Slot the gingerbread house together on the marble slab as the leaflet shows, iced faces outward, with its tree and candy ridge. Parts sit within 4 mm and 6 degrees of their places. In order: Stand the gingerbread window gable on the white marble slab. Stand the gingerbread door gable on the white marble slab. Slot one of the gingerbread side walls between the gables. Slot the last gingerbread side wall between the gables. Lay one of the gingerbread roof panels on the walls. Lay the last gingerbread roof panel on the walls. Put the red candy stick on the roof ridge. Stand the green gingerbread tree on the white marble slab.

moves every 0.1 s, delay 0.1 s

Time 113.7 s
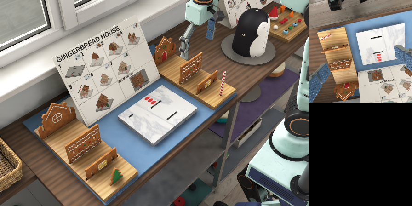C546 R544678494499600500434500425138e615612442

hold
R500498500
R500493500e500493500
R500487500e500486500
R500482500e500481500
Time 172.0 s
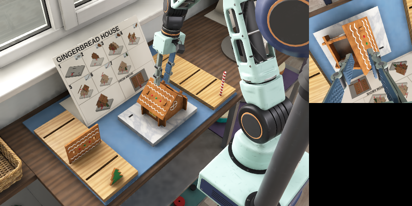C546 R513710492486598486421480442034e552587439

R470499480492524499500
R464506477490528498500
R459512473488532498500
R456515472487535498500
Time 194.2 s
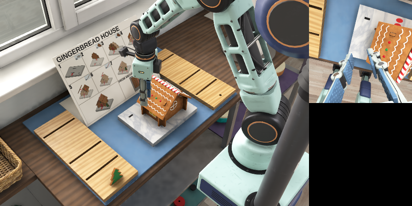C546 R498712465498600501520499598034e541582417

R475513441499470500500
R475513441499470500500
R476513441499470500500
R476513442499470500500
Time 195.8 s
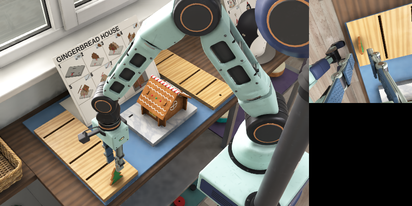C546 R474727410499600499430500571034e528587403

R500514500
R499518500
R499520501
R500520500
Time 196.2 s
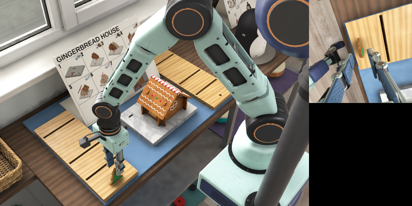C546 R474733410499600499430500571034e524590404

R500515500
R500510500
hold
hold
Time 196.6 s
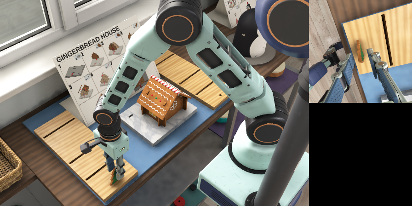C546 R474739410499600499430500571034e519594404

hold
R500500500500500500466
hold
hold
hold
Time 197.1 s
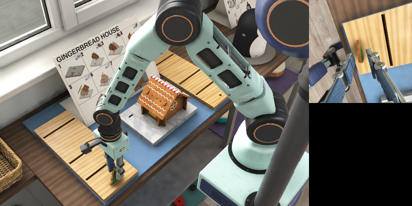C546 R474739410499600499430500571025e519594404

hold
hold
hold
hold
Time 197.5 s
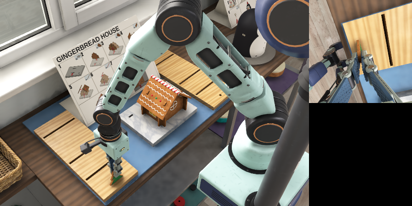C546 R474739410499600499430500571006e519594404

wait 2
R500497500
R499492500
R499486501500498500500
R499483504500495500500
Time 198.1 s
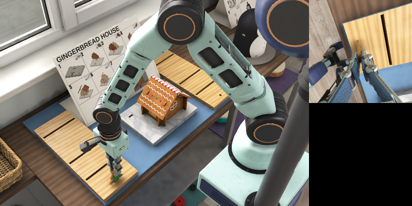C546 R474737410499600499430500571006e520593404

R500482509499489500500
R501484515499482500500
R501490523500473500500
R501495528500466500500
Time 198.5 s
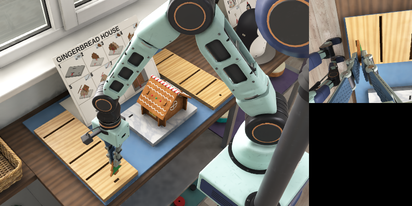C546 R474730415499600498416500555006e526589407

R501498532500461500500
R502500534500459501500
R502501533500459500500
R502500533500459500500e508506531
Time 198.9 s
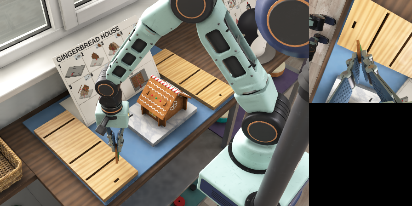C546 R475729429499600499400499499006e528590418

R501500533500459500500e509506531
R502500534500458501500e509507530
R501500532500459501500e509508528
R502500532501459500500
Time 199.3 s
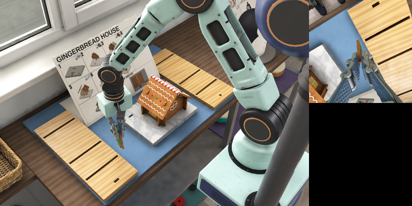C546 R476729444500600499419499441006e532593431

R502501533501459500500
R501500532500459500500
R501500533500459500500
R501500533500459501500
